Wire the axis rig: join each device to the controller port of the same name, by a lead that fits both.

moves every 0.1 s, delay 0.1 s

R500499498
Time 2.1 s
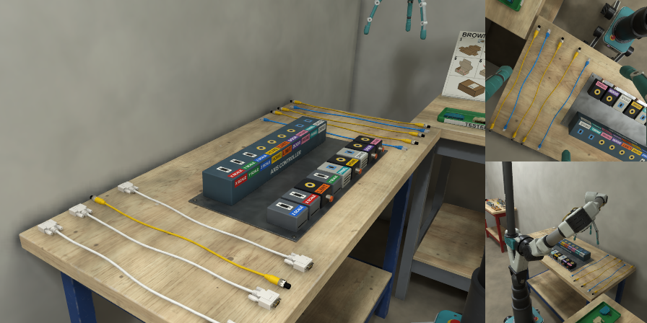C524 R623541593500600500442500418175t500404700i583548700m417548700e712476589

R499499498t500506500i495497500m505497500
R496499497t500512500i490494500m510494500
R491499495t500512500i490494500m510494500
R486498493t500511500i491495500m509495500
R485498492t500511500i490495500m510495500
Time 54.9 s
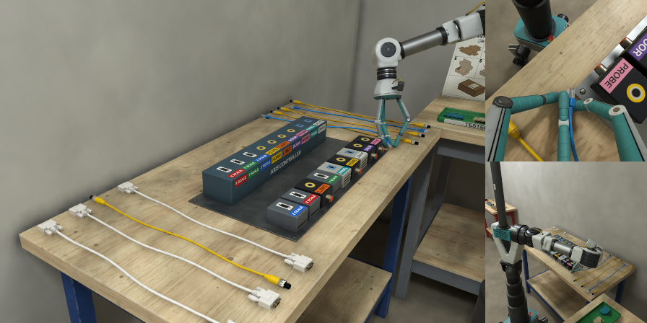C524 R619624569504591460407517531015t500484700i498510699m511489691e702532605

hold
R502499500
R504499502
R508499504
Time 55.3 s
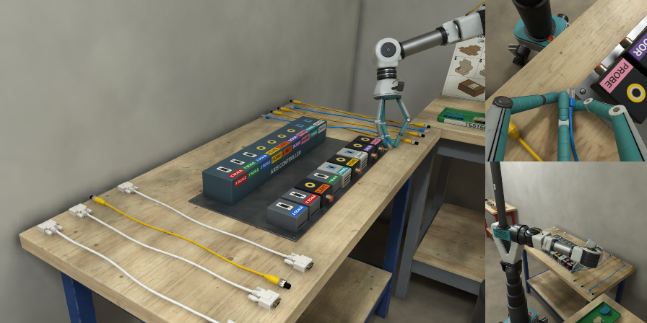C524 R619624569504591460406517531015t500484700i498510699m511489691e702532605

R510500505
R510500505
R508500504
R505499502
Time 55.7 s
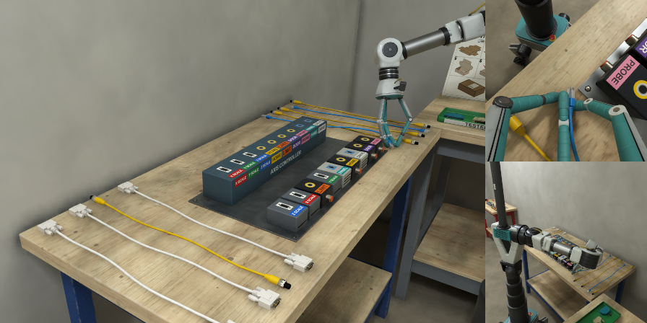C524 R622625571504591460406517531015t500484700i498510699m511489691e704532604

hold
hold
hold
Rt500505500i513496501m477518509
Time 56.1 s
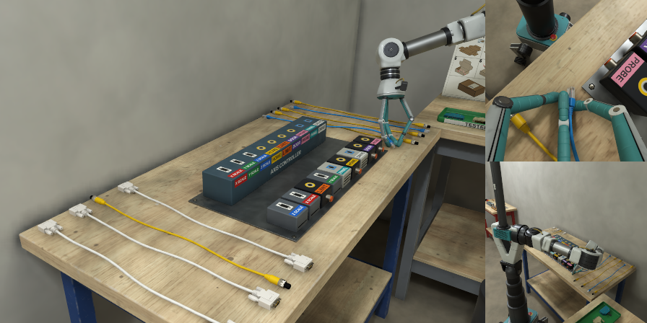C524 R623625572504591460406517531015t500484700i498510699m511489691e706532604

Rt500499500i520499501m467525509
Rt500492500i527500500m459530508
Rt500486499i520506499m474517501
Rt500489500i509506500m479512502
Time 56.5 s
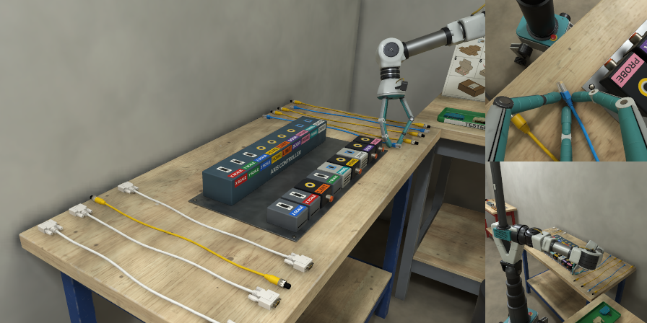C524 R623624571504591460406517531023t500482700i518509700m486509698e706532604

Ri501503500m481510502
Ri498501500m482510503
Ri498500500m482510504
Rm482509504
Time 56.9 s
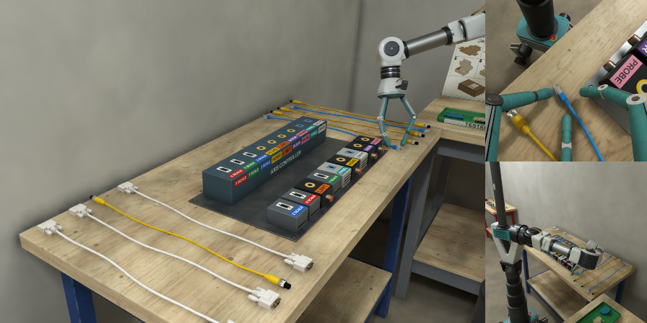C524 R623624571503591460406517531044t500471700i526515699m478514696e706532604

Rm482509505
hold
Rm481510505
Rm481510506
Rm480510506
hold
Rm479511505
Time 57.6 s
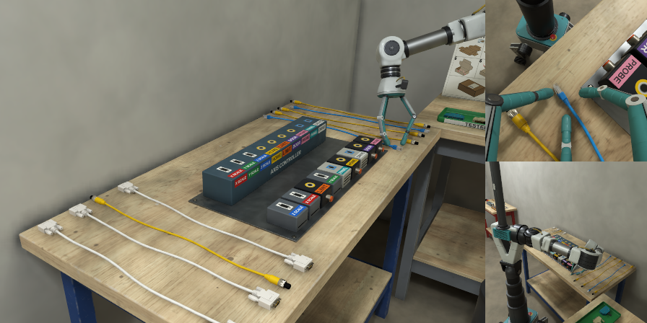C524 R622623571503592460406517531043t500471700i525514699m477514698e706532604

hold
Rm478511505
hold
Rm477512505
hold
R502502500m476512505
R502498500
R502491500
R502485501
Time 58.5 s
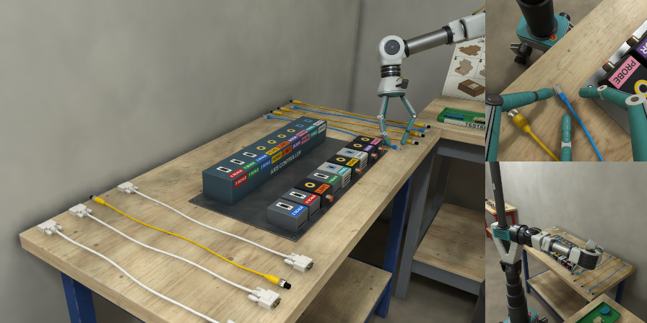C524 R623623571503592460406517531044t500471700i525514699m476514700e706532604

R501480500
R501477499m488506500
R500478498m503498498
R500482498m517492497
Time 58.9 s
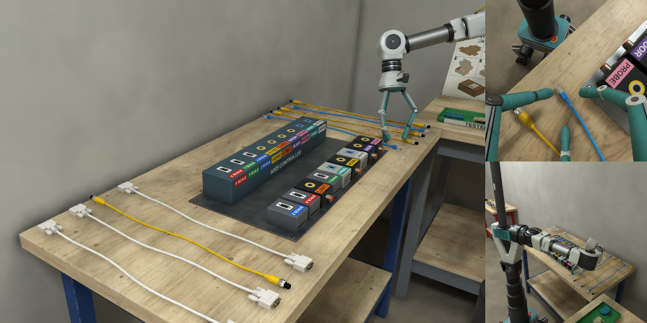C524 R623619572504592460406517531060t500471700i525514699m455524704e708532603

Rm518491497
R501494499m513494498
hold
hold
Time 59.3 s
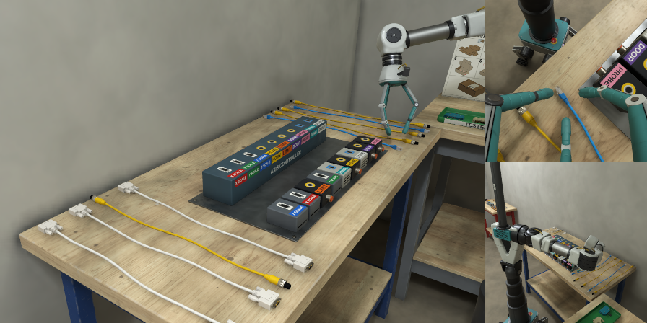C524 R623614572504591460406517531047t500471700i525514699m473516700e708532603

hold
R499499499500501497500t500504500i498499501m503498500
R498499500501503494500t500509500i493496501m508495500
R495500502501506489500t500502500i499499500m502499500
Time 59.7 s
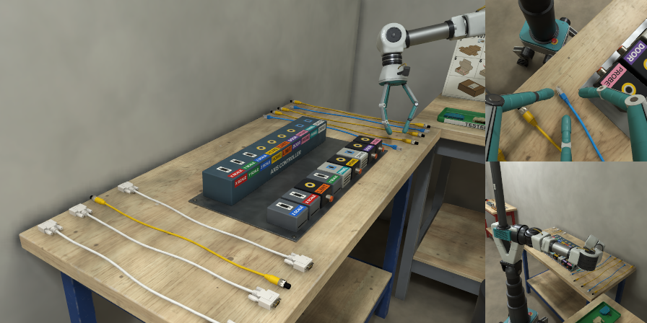C524 R623613572505591460407519531041t500474700i524514700m476514700e708532603

R493501504502508484500t500512496i485491495m515491495
R492502505501510480500t500504500i496498500m503498500
R491503507501511478500t500503501i497499501m502498501
R491504507500511477500t500508498i490494497m510494497
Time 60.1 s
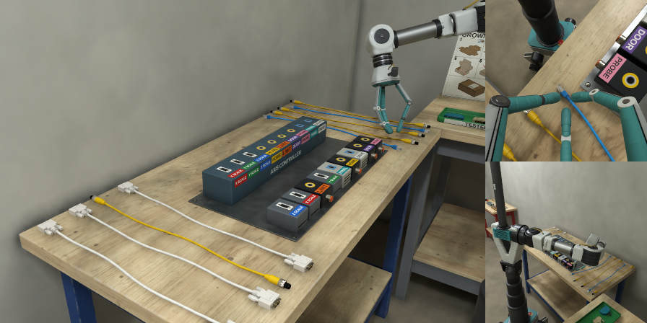C524 R622614573514590460413531538018t500484698i513507698m487507697e699530606

R491504508499510476500t500523491i471483487m529484487
R491504508498509476500t500498501i503501501m497502501
R490505509497509476500
R491506509496508476500
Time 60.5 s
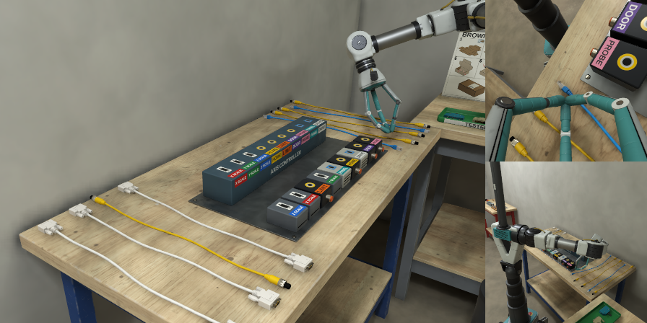C524 R620615576534583456430554547006t500489698i508504697m492504697e683529608

R492506509495508477500i504503501
R493504507495506482500t500499500
R495503505496504487500
R497501502498502492500e479500497
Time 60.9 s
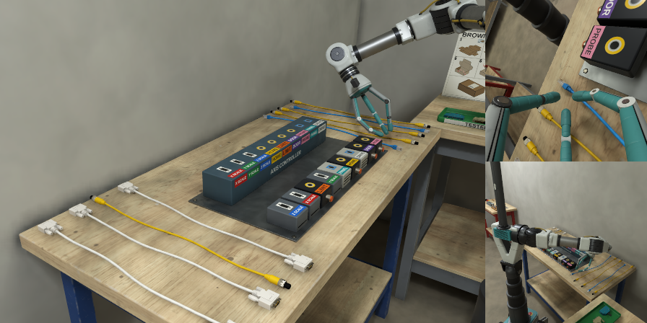C524 R618616579549570448449571549022t500483700i515509699m485508699e667530608

hold
hold
hold
hold
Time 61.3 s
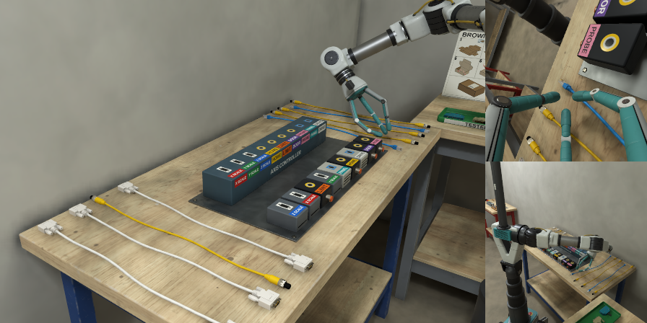C524 R617617579551567446454574548022t500483700i515509699m485508699e662530608

hold
R508500494501500501500
R516501488
R524501483502501502500
R527502480
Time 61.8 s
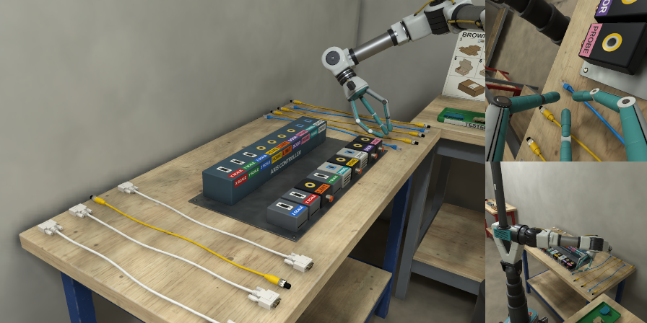C524 R619617578551568447453574549022t500483700i515509699m485508699e663530608

R525505481502501502500
R520509484
R513510488
R507509493
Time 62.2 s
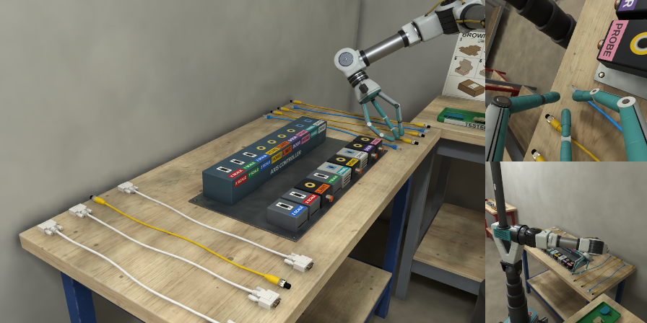C524 R626619573549570448452572550022t500483700i515509699m485508699e672530609

R501505494
R498502495
R496500494
R496500494
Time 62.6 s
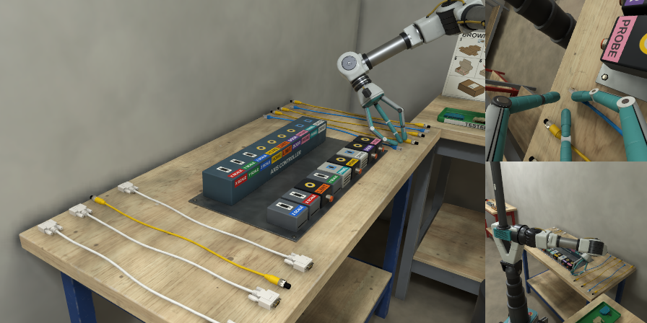C524 R627621571549570448452572551021t500483700i515508699m485508699e672531609

R496500494
R496500494i502503501
R496500494i502504502
R496499494i502504502
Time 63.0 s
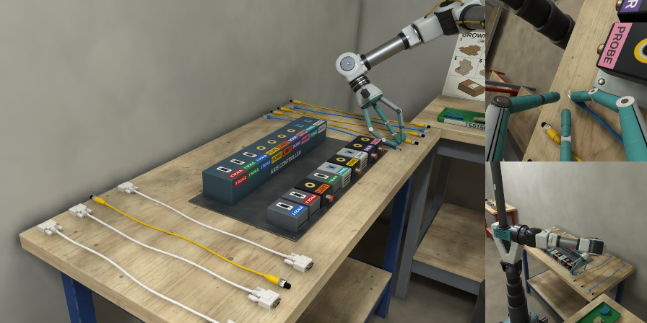C524 R626621569549570448452572551020t500483700i514506698m485508699e671531608

R495494497
R494487500i500501500
R491483504i500499499
R490482506i499499499
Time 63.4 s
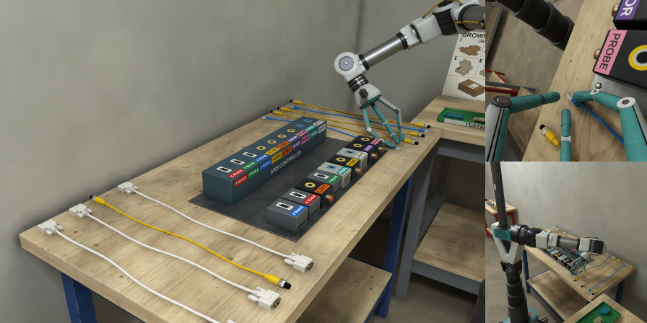C524 R624620568549570448452572551023t500483700i516510700m485508699e669531608

R493486505
hold
hold
hold
